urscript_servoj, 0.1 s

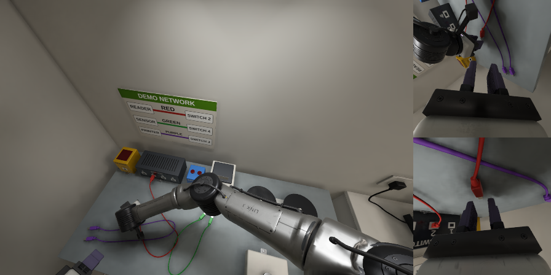R joints 60 -7 -101 52 -143 54 -106, 590 114 38, 51 7 -86, -15 99 0, 25. L joints 2 46 -20 116 61 -49 39, 457 243 152, 51 -58 -64, 0 74 -67, 25. Torso joints 452. Base. Head -36 50. Camera 222 -46 798, 52 -38 -76, -59 -81 0
servoj([1.0540, -0.1254, -1.7707, 0.9085, -2.4906, 0.9490, -1.8445]) # right
rq_move(187) # right
servoj([0.0427, 0.8030, -0.3410, 2.0271, 1.0630, -0.8591, 0.6722]) # left
rq_move(188) # left
set_torso([0.452])
set_base([0.000, 0.000, 0.0000])
set_head([-0.6321, 0.8657])

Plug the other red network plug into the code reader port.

servoj([1.0356, -0.1540, -1.7748, 0.8279, -2.4846, 0.9030, -1.8715]) # right
servoj([0.0424, 0.8031, -0.3410, 2.0268, 1.0641, -0.8585, 0.6713]) # left
set_base([0.000, 0.000, 0.0004])
